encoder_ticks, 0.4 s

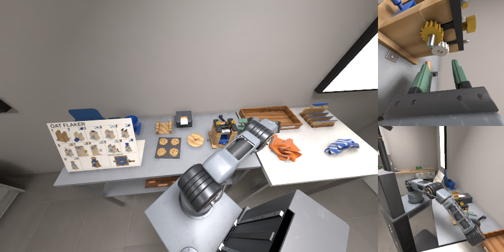R joints 96 77 48 59 110 -38, 154 -519 116, 86 46 -21, 23 1 97, 46. Torso joints 577. Base. Head -44 49. Camera -5 112 742, 47 -46 -76, -70 -72 0
3144,2924,2591,2716,3296,1615,46,577,0,0,2048,1544,2608

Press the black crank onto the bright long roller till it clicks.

3083,2924,2492,2600,3227,1556,46,577,0,0,2048,1543,2608
